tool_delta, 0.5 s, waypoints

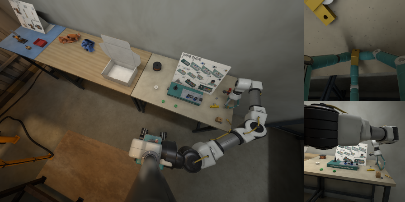R 710 935 291, 18 93 -32, 91 -4 40, 13, tips 0 -11 199, 12 8 199, -12 7 199. Base. Camera 956, -1 93 36, 100 2 0

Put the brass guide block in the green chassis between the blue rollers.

R478502444500500500488t500511496i487490494m513492495 B500500500
